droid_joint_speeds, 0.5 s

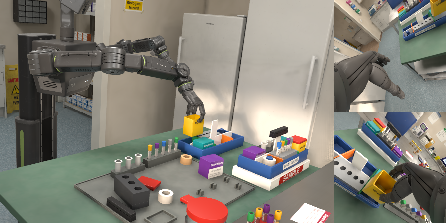R joints 100 0 -112 51 74 -73 84, 685 -20 147, 0 0 -100, 89 -46 0, 49, tips 13 7 104, 20 69 105, 6 69 105, -9 36 47, -18 35 43. L joints 132 87 -117 123 78 -72 38, 456 360 229, 0 0 -100, -100 0 0, 81, tips 13 10 103, 18 -89 104, 3 -90 105, -11 -90 102, -24 -88 86. Torso joints 724. Base. Camera 963 -1404 552, -27 93 -27, 95 30 9

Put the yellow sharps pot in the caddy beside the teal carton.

[-0.09, -0.03, -0.03, -0.07, -0.04, 0.03, -0.06, 0.58, 0.000, 0.000, 0.000, 0.000, 0.000, 0.000, 0.000, 0.000, 0.000, 0.000, 0.000, 0.000, 0.000, 0.000, 0.000, 0.00, 0.00, 0.00, 0.00, 0.00, 0.00, 0.00, 0.00, 0.000, 0.000, 0.000, 0.000, 0.000, 0.000, 0.000, 0.000, 0.000, 0.000, 0.000, 0.000, 0.000, 0.000, 0.000, 0.000, 0.000, 0.000, 0.000]
